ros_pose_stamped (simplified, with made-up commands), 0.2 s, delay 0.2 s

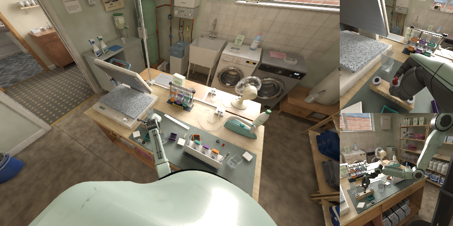R 490 474 117, -5 41 -91, 99 13 0, 15, tips 20 32 148, 21 78 150, 8 54 76, -13 51 68. Base. Camera 95 41 944, 54 33 -78, 53 -85 0
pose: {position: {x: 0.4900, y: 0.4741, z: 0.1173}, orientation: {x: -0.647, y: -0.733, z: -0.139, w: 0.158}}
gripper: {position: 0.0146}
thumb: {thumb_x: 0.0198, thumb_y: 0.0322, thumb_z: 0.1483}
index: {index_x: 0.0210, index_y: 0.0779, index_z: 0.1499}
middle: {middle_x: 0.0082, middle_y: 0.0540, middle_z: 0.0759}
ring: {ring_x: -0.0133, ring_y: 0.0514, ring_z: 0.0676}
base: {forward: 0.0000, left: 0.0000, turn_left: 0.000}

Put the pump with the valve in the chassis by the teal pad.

pose: {position: {x: 0.5279, y: 0.4178, z: 0.1572}, orientation: {x: -0.584, y: -0.784, z: -0.126, w: 0.168}}
gripper: {position: 0.0000}
thumb: {thumb_x: 0.0208, thumb_y: 0.0492, thumb_z: 0.1441}
index: {index_x: 0.0235, index_y: 0.0608, index_z: 0.1448}
middle: {middle_x: 0.0082, middle_y: 0.0539, middle_z: 0.0759}
ring: {ring_x: -0.0133, ring_y: 0.0521, ring_z: 0.0674}
